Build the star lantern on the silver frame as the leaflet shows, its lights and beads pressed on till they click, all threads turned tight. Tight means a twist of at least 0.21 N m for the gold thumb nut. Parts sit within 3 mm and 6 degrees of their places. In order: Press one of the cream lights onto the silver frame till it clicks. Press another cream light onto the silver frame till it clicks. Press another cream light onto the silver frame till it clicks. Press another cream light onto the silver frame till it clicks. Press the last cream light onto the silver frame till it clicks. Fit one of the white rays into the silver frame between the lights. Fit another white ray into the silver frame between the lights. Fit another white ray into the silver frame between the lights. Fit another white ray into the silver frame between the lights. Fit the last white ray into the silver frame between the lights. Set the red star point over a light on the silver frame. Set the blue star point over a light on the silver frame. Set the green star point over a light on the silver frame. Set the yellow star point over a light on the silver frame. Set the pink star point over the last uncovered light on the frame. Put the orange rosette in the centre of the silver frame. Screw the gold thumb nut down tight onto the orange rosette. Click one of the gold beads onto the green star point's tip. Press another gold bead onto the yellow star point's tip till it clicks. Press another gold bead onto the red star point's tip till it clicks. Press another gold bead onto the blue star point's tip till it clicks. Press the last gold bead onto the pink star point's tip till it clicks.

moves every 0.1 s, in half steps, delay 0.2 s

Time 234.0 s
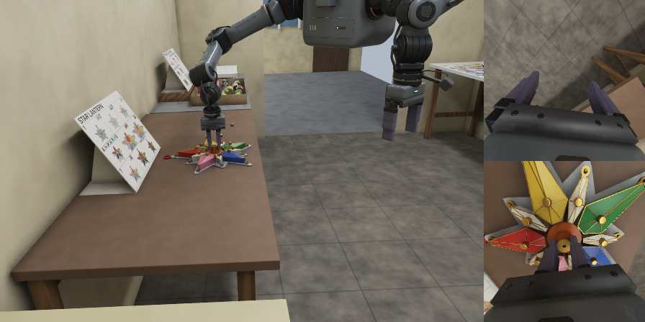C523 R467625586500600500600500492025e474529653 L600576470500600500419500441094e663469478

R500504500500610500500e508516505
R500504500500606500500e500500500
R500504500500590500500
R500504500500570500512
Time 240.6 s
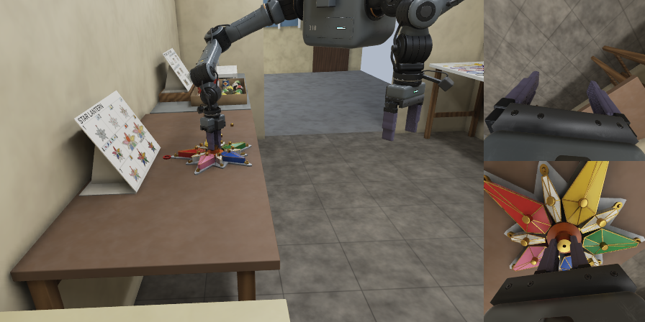C523 R467625586500600500573500568025e472526652 L600576470500600500419500441094e663469478

R498504500500610500500e508514505
R500504500500610500500
R500504500500610500500
R500504500500608500500e504506502
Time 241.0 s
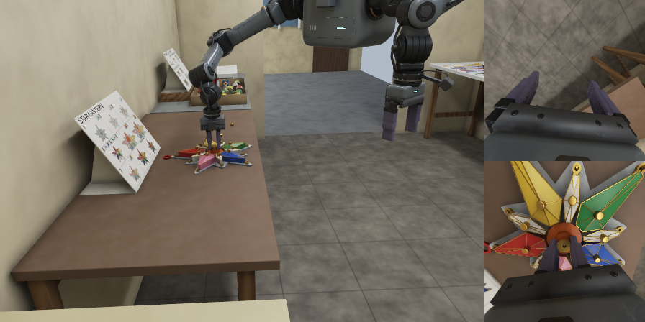C523 R467625586500600501598500480025e475532653 L600576470500600500419500441094e663469478

R500504500500606500500
R500504500500592500500e504506504
R500504500500570500512
R500504500500540500500
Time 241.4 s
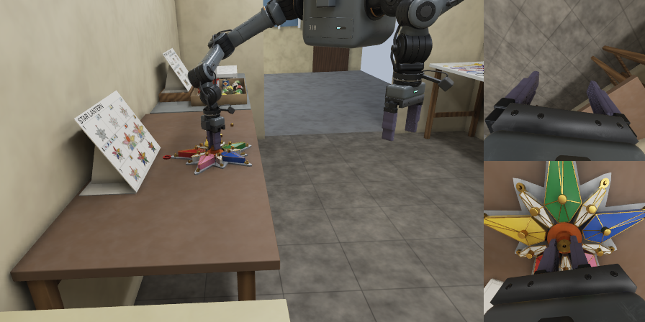C523 R467625586500600500561500421025e476533654 L600576470500600500419500441094e663469478

hold
hold
R500502500
hold
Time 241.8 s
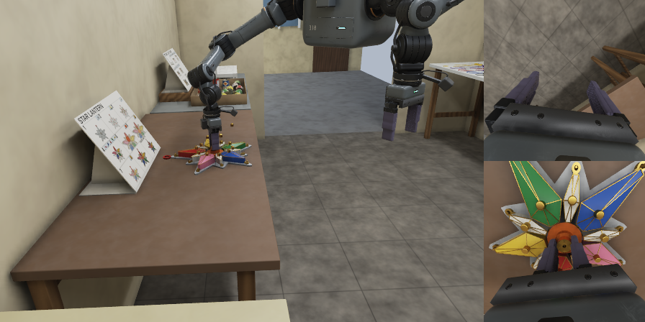C523 R467626586500600500531500405035e476534654 L600576470500600500419500441094e663469478

R500500500500496500500
R500500500500474500500
R500500500500448500500
R500500500500424500500
